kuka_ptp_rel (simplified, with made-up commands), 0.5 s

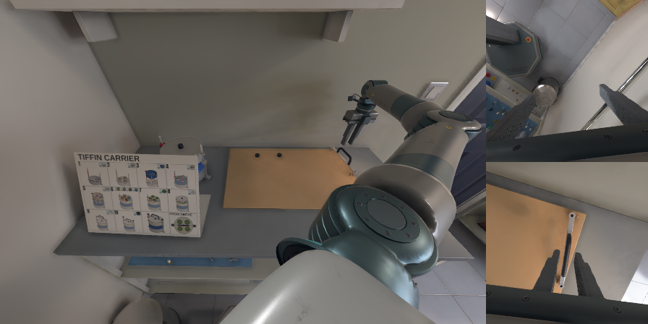R joints 92 102 -90 56 -91 91 -8, 228 -930 984, 0 0 -100, -61 -79 0, 29. L joints 61 127 -39 129 121 -99 12, 198 553 1194, 0 0 -100, 0 100 0, 128. Torso joints 727. Base. Head -45 41. Camera 111 -60 1460, 53 -53 -66, -70 -71 0

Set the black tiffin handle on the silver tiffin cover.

R: PTP_REL {A1 -0.79, A2 0.03, A3 -4.56, A4 -0.10, A5 3.09, A6 -4.35, A7 -0.19}
